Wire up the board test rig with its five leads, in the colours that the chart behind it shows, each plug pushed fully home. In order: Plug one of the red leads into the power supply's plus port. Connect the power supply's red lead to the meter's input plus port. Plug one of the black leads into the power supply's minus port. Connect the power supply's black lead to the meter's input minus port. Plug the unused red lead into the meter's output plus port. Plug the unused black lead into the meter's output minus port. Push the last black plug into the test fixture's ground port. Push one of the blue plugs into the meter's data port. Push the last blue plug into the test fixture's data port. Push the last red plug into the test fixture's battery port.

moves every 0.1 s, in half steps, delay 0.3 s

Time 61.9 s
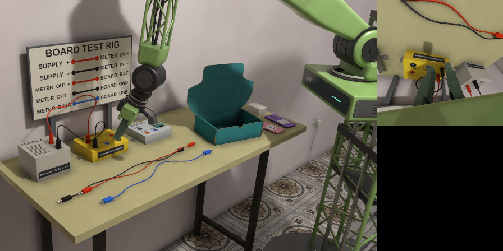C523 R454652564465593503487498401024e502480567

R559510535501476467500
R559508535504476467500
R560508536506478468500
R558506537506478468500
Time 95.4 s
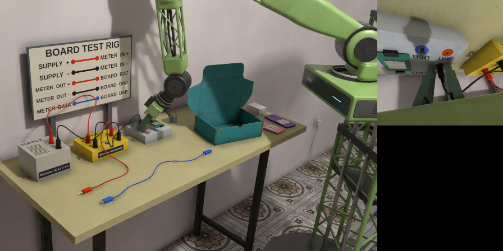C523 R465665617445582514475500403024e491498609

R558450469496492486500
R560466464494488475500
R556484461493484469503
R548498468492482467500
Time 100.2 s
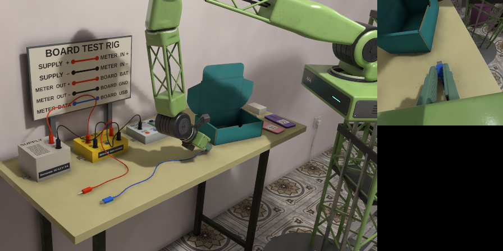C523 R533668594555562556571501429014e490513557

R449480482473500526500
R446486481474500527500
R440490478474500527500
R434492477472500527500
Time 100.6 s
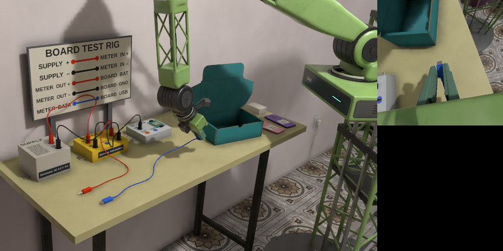C523 R522658590540582541571502429014e498488565

R432496476472500527500
R428496474472500527500
R424498471472500527500
R421500474472498527500
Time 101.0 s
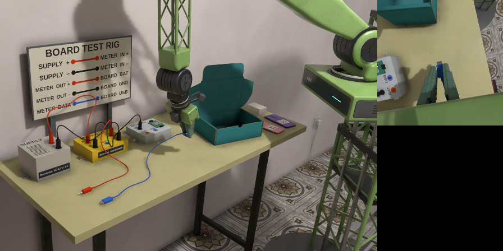C523 R511656586524593526570502429014e501481571

R420500472472498524500
R417498471471500525500
R416496469471498525500
R415496472472498527500
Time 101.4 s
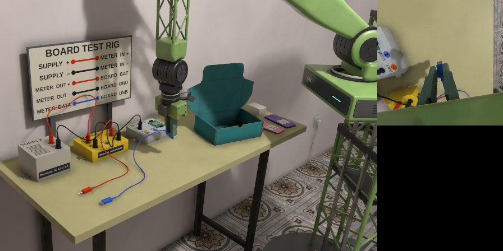C523 R493655580503600503571501429014e502477580

R414496470472498527500
R411494470471496525500
R410496475471496525500
R408502484472498524500
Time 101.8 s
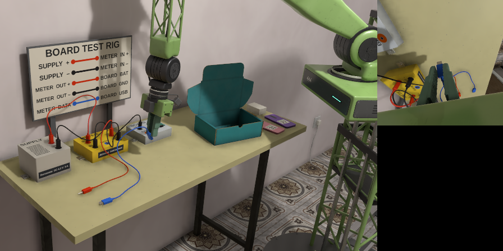C523 R475654573484597483571499430014e500479586

R416512500478500521500
R430522519484502517500
R446524526490504511500
R462520523494504506500
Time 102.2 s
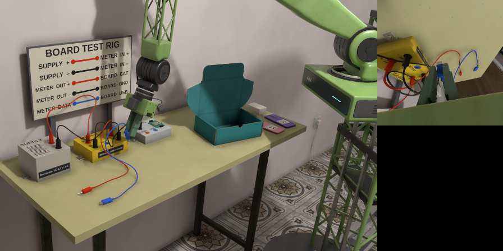C523 R455654569469587463573498432014e496486594

R480512513498502504500
R494504506
hold
hold
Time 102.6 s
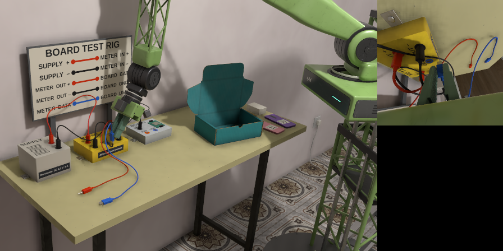C523 R444658573462582458572498431014e493493600

hold
hold
R493502507
R485504514498500501500
R483504515
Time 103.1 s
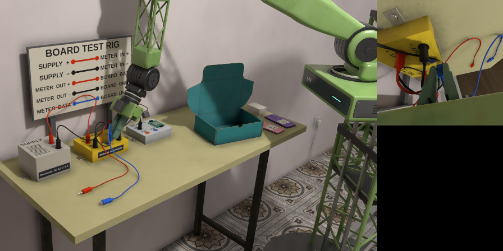C523 R444658574461582458572498431014e493493600

R487504510
R493504504
R497504502
R498504501
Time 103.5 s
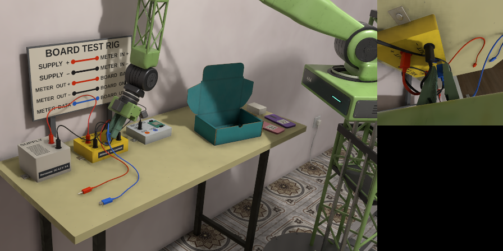C523 R442659576461582457572498430014e492495602

R500506500
R500508500
R500508500
hold
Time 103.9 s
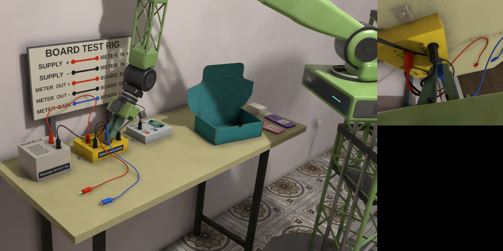C523 R441660576461582458572498430014e492495602

hold
hold
R500510500
R500516500
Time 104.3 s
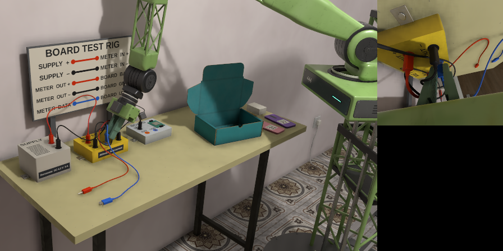C523 R441661576461581457572498431014e491496603

R500518500
R500518500
R500518500
R500518500
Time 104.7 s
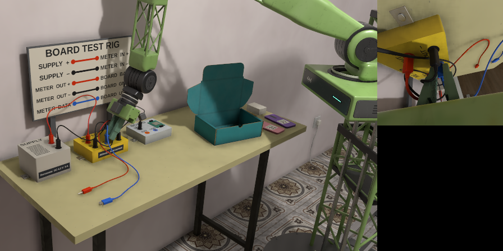C523 R441662576461581457572498431014e491497603

hold
R500520500
hold
hold
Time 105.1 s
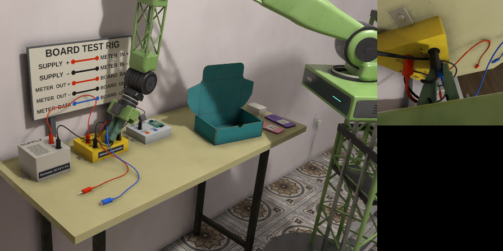C523 R441662576460581456572498431014e491498603

R500512500
R500506500503502498514
hold
hold
hold
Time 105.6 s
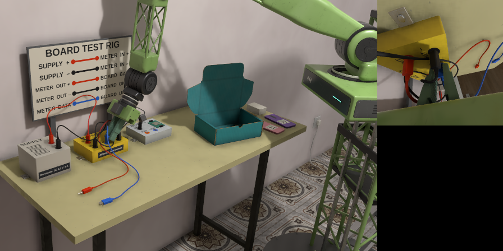C523 R441662576460581457572499431014e491498603

hold
hold
R500500500
hold
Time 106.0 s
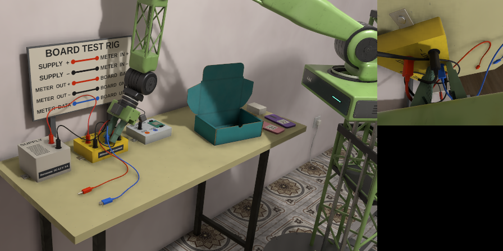C523 R441663577460581458572499430028e491498602

hold
R511480510499502498500
R521460520501506497500
R534448517506516494500
R544454506509524488500
R539468490509530485500
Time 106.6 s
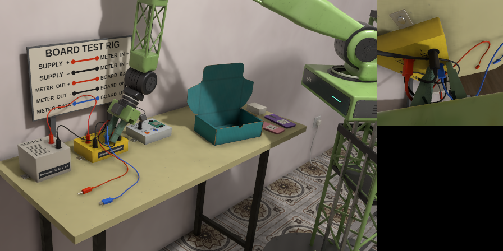C523 R443660578460582458571498429028e493493604

R529484482511534487500
R520498476512534485500
R513500476509534485500
R507502477507534484500
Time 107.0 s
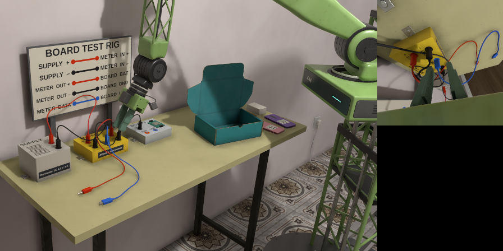C523 R451651578460587471555498417028e498482595

R506504475505534485500
R505504474503534486500
R505504474502534485500
R506504475501536486500
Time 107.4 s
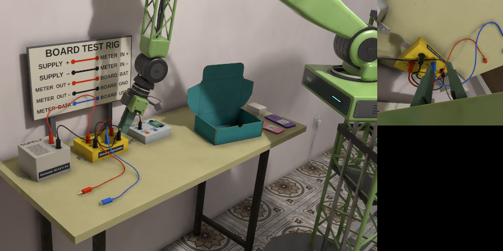C523 R453651574464592485535498406028e500480585

R505504474499536487500
R505504474496534486500
R505504474493532485500
R503504475492532486500
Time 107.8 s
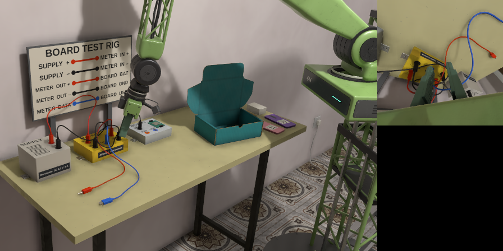C523 R455652567473596496505497400028e501480574

R503504475490530487500
R504502472490530487500
R504502472488530488500
R504502472485532488500
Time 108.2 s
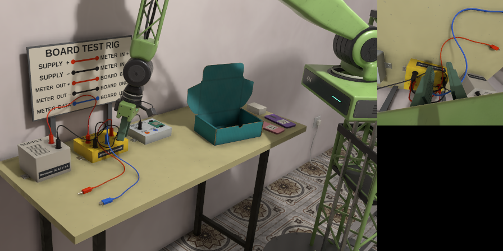C523 R456653562481598496483493402028e501480571

R504502472484532486500
R504502472484532486500
R504502472483532487500
R504502472480530486500
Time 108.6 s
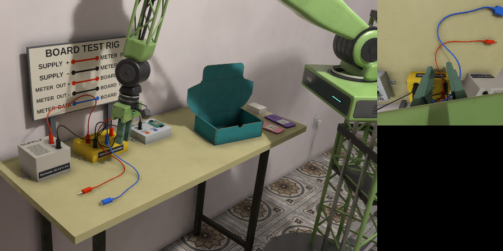C523 R457654555490599490456486411028e501482569

R504502472480530486500
R503502477487522489500
hold
hold
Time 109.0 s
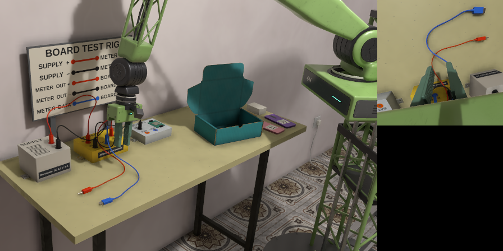C523 R458654550496598480437482424028e500484570

hold
hold
R499500498497502499500
R502500487491514496500
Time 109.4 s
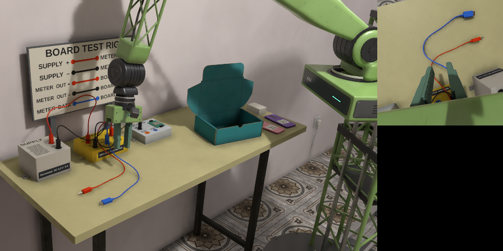C523 R458654547498597474429481432028e499485570

R503502477485524491500
R504502472481528488500
R502500473478530487500
R502498473478530487500
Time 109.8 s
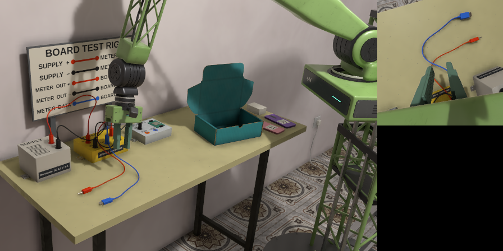C523 R458654544499595468422479440028e498486571

R502500473479530489500
R504502472479530489500
R504500472479530489500
R501500471478530490500
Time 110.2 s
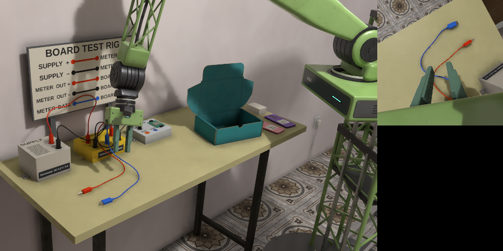C523 R459654538498589454409480463028e497489573

R501500471478530490500
R502500473478530490500
R502498473479530492500
R501500471481530493500
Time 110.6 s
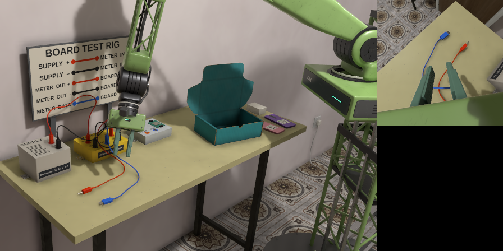C523 R459654532493581441402483488028e495492574

R501502471481532493500
R501502471480532494500
R499502472480532494500
R501502471482534494500
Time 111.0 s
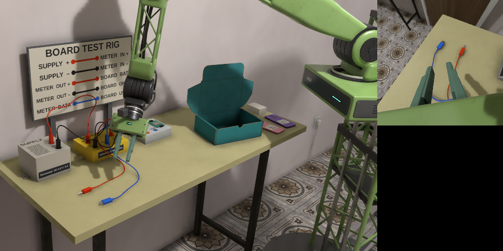C523 R460654526485573434401489510028e494495573

R500504469485534498500
R500506469486534499500
R497508469486536499500
R497512464488536503500
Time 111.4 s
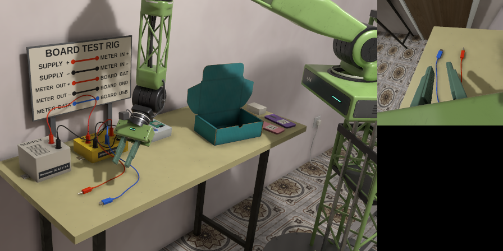C523 R460655520470565430407496536028e493499568

R496522463490534506500
R490538464491528505500
R485544467494520506500
R489530478498510504500
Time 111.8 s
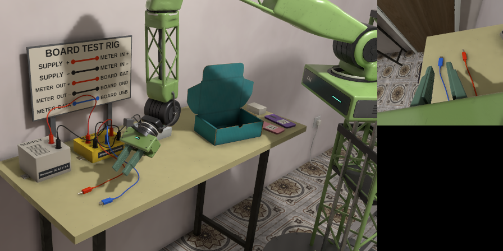C523 R459657513451557434420500560028e493504557

hold
hold
hold
hold
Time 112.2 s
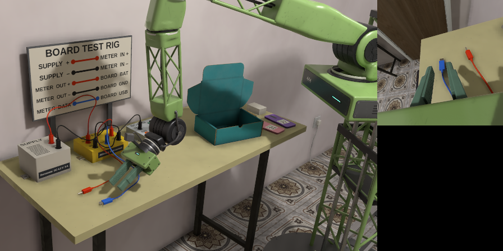C523 R457664507442553439428500569028e493515546

hold
R491512489
R480526479
R478530476
R481524481
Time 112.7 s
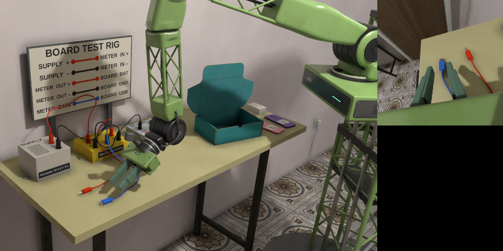C523 R457664507442553439428500569028e493516545

R486522485
R488522488500500500472
R494512494
R499504498
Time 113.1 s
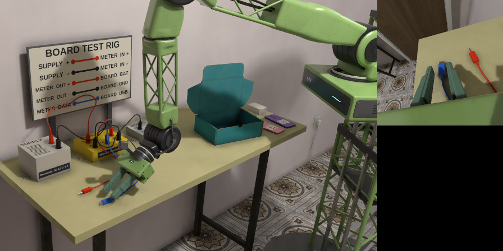C523 R453670503442553439428500569028e492520542

hold
hold
hold
hold
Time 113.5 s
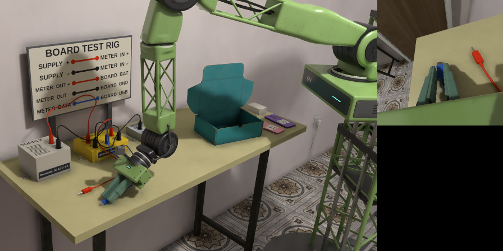C523 R451673501442553439428500569015e492523541

R503476505503500501500
R506450513508500498500
R512440535517498490500
R517448555525498483500
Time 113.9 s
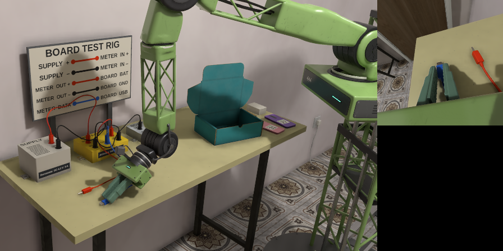C523 R451673501442553439428500569014e492523541

R521462569529498478500
R523476575532498476500
R525490583532498476500
R528494588532498476500
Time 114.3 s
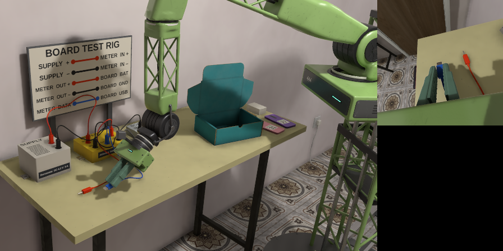C523 R454660510447566446427497568014e497501548

R530496594532498476500
R532498598534500475500
R532500602534502475500
R533500604531502474500
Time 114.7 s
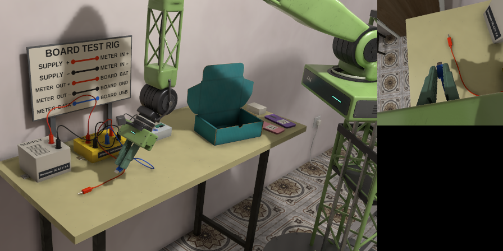C523 R460658528461585463425494566014e500488557

R535500607531502474500
R534502610530502472500
R536500609530502472500
R533498611532502471500
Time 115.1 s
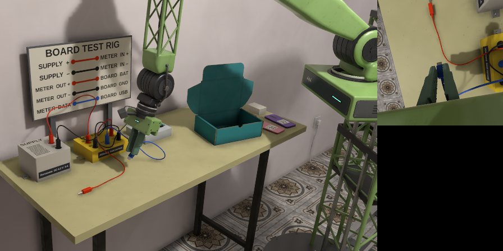C523 R467657550478596485424493565014e501482566

R533498608530502472500
R533498608530504472500
R534496610530504472500
R534494610529506471500
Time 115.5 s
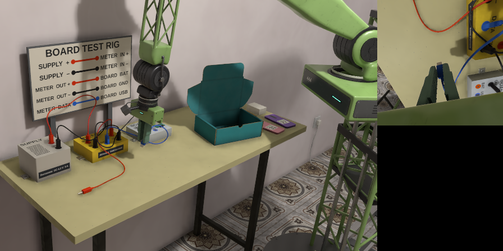C523 R475657574498600506424494564014e500481575

R529498613527506472500
R522502613526506473500
R500514596522506479500
R479524576518506487500
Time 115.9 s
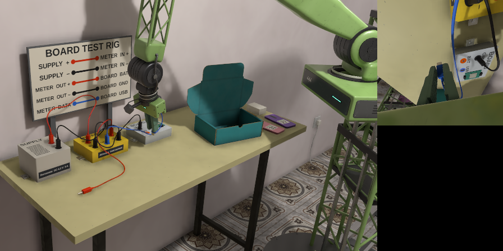C523 R481656595516596524425496566014e498483582

R471526555512506493500
R472518538
R483510518
R494504506501500502500
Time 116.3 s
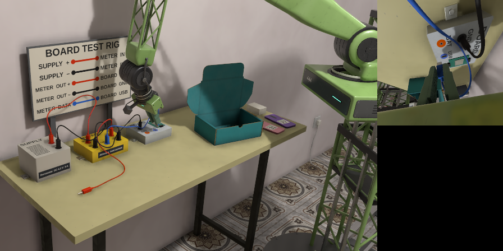C523 R481659617533587538428497569014e492494594

hold
hold
R508502490
R516504483501500497500
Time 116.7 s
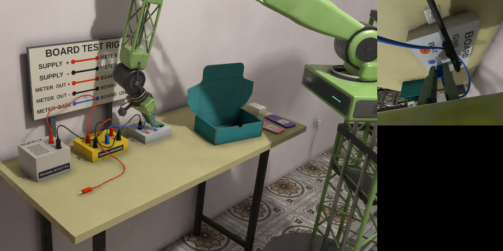C523 R478661620533586539428496570014e491496596

R514502484
R511502491
R507504496
R502506496
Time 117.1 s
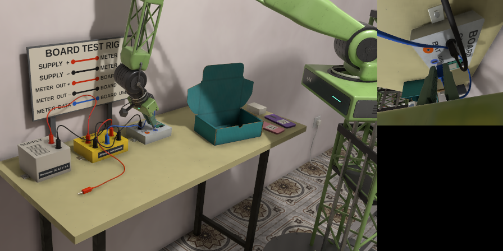C523 R480661619533586539428496570014e491496594

R499506498
R500506500
R500506500
R500508500
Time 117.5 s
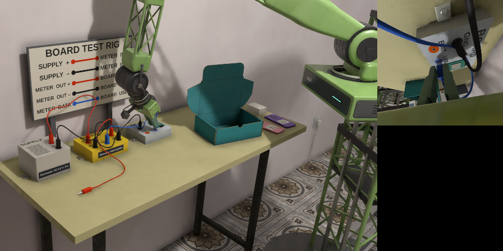C523 R481662617534586539428497570014e491497593

hold
R500504500500500500500
hold
hold
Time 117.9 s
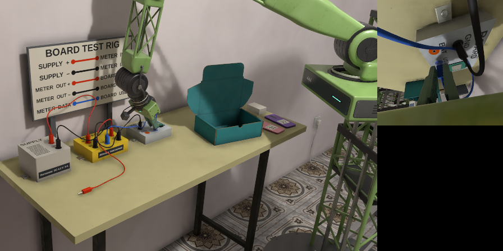C523 R481663617534585539428496570014e491498593

R500510500
R500514500
R500516500
R500518500
R500520500
